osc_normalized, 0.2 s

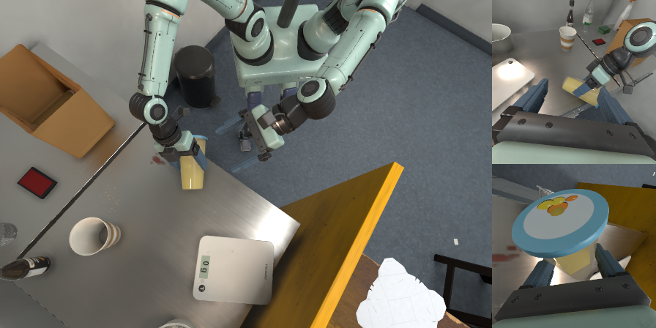R 382 -412 52, 40 26 -88, 21 91 36, 75. L 403 -302 209, 18 -82 -55, -98 -21 0, 94. Camera 587 -348 750, -25 14 -96, 18 98 9

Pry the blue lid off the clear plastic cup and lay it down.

[0.012, -0.021, 0.032, 0.067, 0.058, -0.199, -0.56, 0.000, 0.000, 0.000, 0.000, 0.000, 0.000, -1.00]
